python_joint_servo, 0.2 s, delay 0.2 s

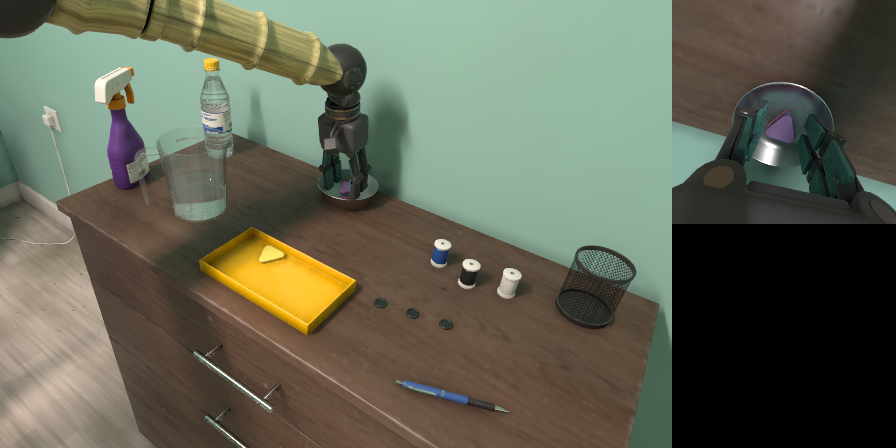R joints 93 -4 -46 36 -127 61 154, 1052 -375 43, 14 -2 -99, -3 100 -3, 49. Torso joints 733. Camera 351 -827 520, 68 46 -57, 59 -81 5
arm.servo_j([1.629, -0.065, -0.796, 0.637, -2.223, 1.059, 2.684])
arm.gripper.move(0.049)
torso.move(0.733)

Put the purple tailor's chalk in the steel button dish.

arm.servo_j([1.763, -0.114, -0.769, 0.815, -2.242, 1.063, 2.616])
arm.gripper.move(0.081)
torso.move(0.732)
